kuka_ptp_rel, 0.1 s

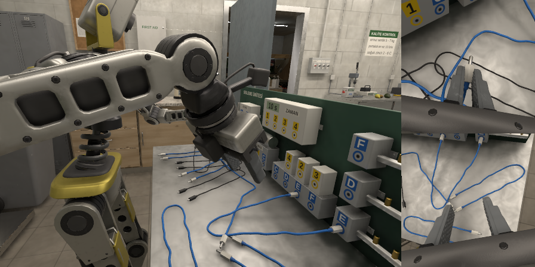R joints 114 114 -101 129 -85 70 -9, 342 -394 286, 53 24 -81, 42 -91 0, 45. L joints 28 40 -41 108 -127 59 -6, 484 111 110, 44 -51 -74, -75 -66 0, 12. Torso joints 472. Base. Camera 198 -696 445, 20 94 -29, 98 -20 1

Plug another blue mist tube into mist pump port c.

L: PTP_REL {A1 -0.25, A2 -3.82, A3 -0.29, A4 -0.90, A5 -7.89, A6 2.32, A7 7.47}
L: GRIP(0.1)
